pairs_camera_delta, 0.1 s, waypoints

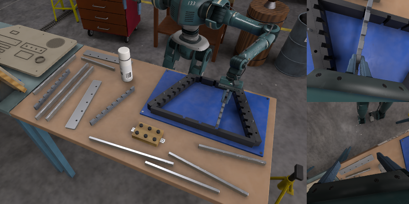R -135 -588 1363, 0 66 75, 78 47 -41, 110. L 376 -7 1131, -15 87 46, -91 -31 27, 12. Base. Camera 936, 0 -66 -75

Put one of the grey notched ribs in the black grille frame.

R: position x=+1 y=+0 z=-1 rotation rx=+0.0 ry=+0.3 rz=+0.4 | L: position x=+2 y=+7 z=+9 rotation rx=-0.1 ry=-0.4 rz=+0.3 grip=-12
